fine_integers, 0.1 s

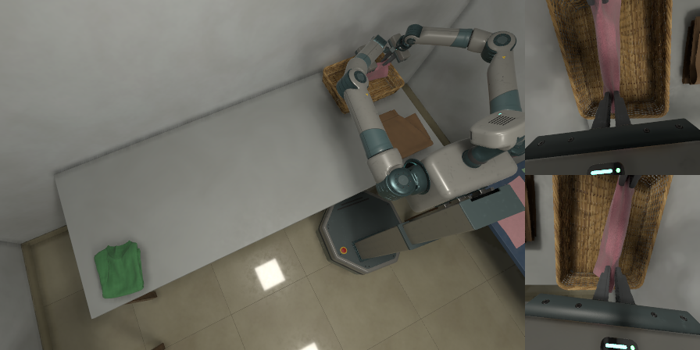R 768 -220 181, 23 2 -97, 97 9 23, 12. L 756 -36 170, 17 2 -99, -98 -9 -17, 9. Base. Camera -63 832 1519, 30 -14 -94, -34 -94 3
76840,-21985,18087,20006,21963,2587,1172,75605,-3593,17043,-22219,20279,-1720,927,0,0,0

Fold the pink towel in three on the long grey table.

75908,-22099,18362,20120,22094,2417,624,74968,-3630,17230,-22250,20288,-1692,637,1,-4,-1
